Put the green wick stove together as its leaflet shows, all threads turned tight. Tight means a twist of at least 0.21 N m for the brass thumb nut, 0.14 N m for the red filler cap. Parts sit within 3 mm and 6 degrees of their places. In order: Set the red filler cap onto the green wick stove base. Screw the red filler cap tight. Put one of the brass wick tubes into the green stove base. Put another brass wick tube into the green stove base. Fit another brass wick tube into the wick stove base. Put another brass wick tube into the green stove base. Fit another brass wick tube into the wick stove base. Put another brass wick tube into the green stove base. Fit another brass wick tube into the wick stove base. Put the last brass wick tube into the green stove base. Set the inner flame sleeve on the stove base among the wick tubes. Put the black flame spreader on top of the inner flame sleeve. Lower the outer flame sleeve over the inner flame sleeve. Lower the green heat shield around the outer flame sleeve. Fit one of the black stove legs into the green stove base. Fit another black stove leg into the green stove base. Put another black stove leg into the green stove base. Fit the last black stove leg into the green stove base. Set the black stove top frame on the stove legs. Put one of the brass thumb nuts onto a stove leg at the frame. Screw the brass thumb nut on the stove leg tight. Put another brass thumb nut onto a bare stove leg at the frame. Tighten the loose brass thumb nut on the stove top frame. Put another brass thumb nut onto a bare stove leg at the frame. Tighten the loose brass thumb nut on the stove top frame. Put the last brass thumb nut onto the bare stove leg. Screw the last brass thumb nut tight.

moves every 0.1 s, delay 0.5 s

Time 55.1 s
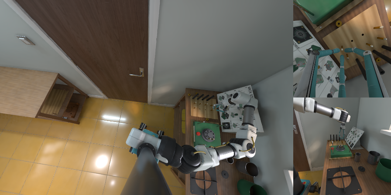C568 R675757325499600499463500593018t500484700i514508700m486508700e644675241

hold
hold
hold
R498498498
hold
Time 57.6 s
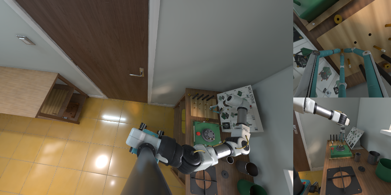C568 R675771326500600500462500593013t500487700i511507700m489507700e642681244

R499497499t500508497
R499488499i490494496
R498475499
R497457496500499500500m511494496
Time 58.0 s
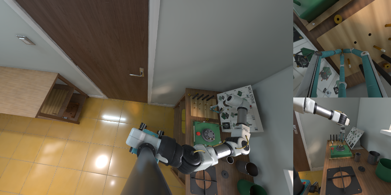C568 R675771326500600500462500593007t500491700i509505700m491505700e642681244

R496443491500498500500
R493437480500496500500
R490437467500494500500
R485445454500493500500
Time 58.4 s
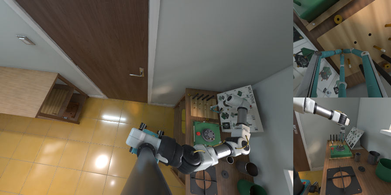C568 R675770326500600500462500593004t500492699i508504699m492505699e642681244

R483453444500492501500
R480464436499492501500
R479472432499492501500
R478478430499492501500
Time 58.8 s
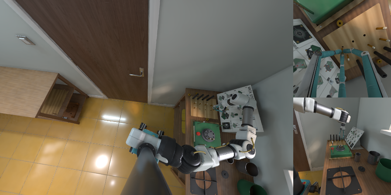C568 R675755324500600500461500592004t500492699i508504699m492505699e644675239

R478484428499491501500
R478488428500491501500
R477492427500491501500e475448437
R477495427500491501500
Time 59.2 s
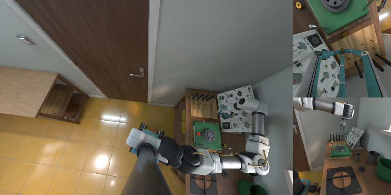C568 R670739308500600501453499588004t500492699i508504699m492505699e646665221

R478500430500492501500
R482515444499494501500
R487530461499496501500i489495496
R493537479
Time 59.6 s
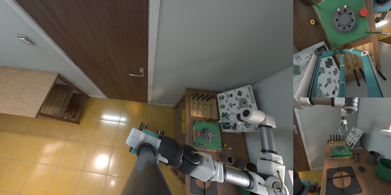C568 R664734283500600500444500583004t500492699i508504699m492505699e641647194

R497533491500498500500
R498521497
R498510499
hold
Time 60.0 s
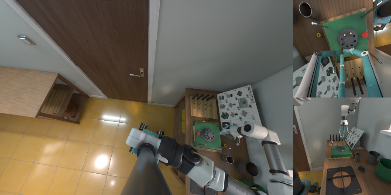C568 R659734264500600500438500578004t500492699i508504699m492505699e634636182

hold
hold
hold
hold
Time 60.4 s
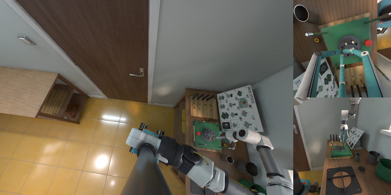C568 R657745259500600500436500577004t500492699i508505699m492505699e633635181

hold
R499499501
hold
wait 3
R498502499
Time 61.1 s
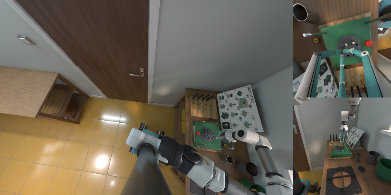C568 R657746258500600500436500577004t500492699i508505699m492505699e633635181

R498506499
R498510499
R498511500
R498512500t500506498m512495496
R498513500
R499514499
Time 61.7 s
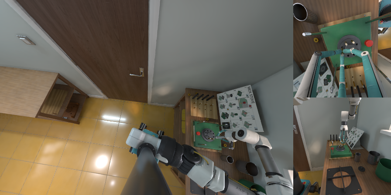C568 R657747259500600500436500577004t500492699i508505699m492505699e633635182

R499514499
R499510499
hold
hold
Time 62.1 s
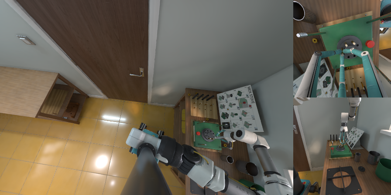C568 R657750259500600500436500577004t500492699i508504699m492505699e634636182

hold
hold
Rt500503499i494497498m506497498
Rt500499500i500500501m500500501
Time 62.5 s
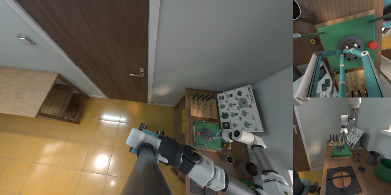C568 R657755258500600500436500577004t500492699i508504699m492505700e635638184

Ri501500500m499500500
Rt500499500i501501500m499501500
Rt500498500i502501499m498501499
Rt500497500
Rt500496500i502501500m497501500
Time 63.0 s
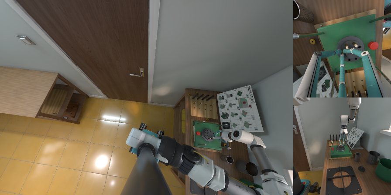C568 R657756258500600500436500577005t500492699i508505700m492505700e635638184

Ri502501500m498501500
hold
Rt500499500
R498493500
R498483500
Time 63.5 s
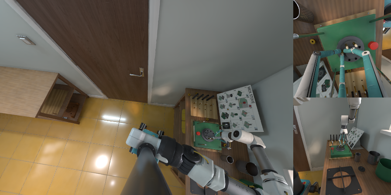C568 R657755258500600500436500577012t500488699i511506699m489507700e635638184

R498468503t500498500i501501500m499500500e494496491
R496454509
R491452522t500499500i501501500
R485461539
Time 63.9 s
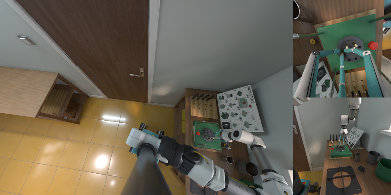C568 R657755258500600500436500577016t500486699i512507699m488507700e635638184

R480475554
R477488564
R476496568500499500500
R475500569
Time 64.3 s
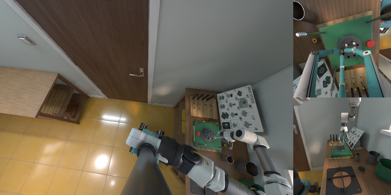C568 R657748259500600500436500577018t500484699i513508699m487507700e634636182

R475502570
R474504570
R474507569
R474511568500499500500e506537565
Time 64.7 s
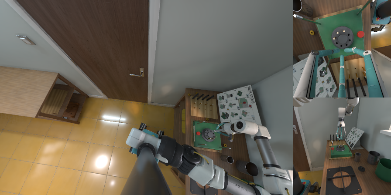C568 R652738274500600500436500576018t500484699i514508699m487508700e638642189

R475515567e501535566
R476520565e497531565
R477527560
R480536551
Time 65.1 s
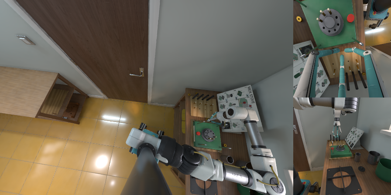C568 R644739296499600500435500576018t500484699i514508699m487508700e645658207

R485539538501499499500
R490537523
R495527511
hold
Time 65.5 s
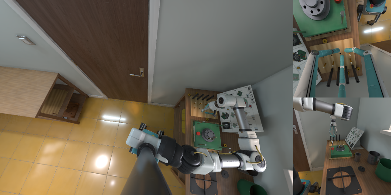C568 R635745320499600499434500575018t500484699i514508699m487508700e645673234

hold
R499501499
hold
hold
